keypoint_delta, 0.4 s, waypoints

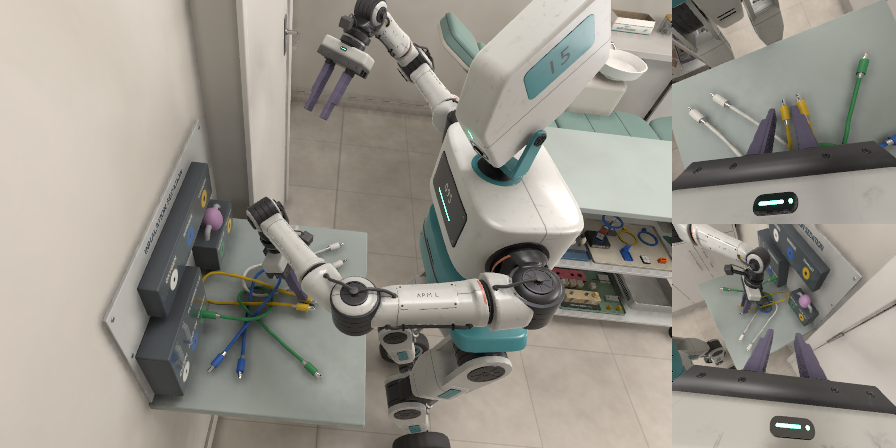R 15 622 937, -41 77 -48, -76 0 65, 39. L 12 945 628, 38 92 -11, -28 0 -96, 30. Base. Camera 996, 7 74 67, 100 -10 0

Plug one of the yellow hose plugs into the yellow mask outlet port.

R500500500 L523522489482508514475509506 B500500500
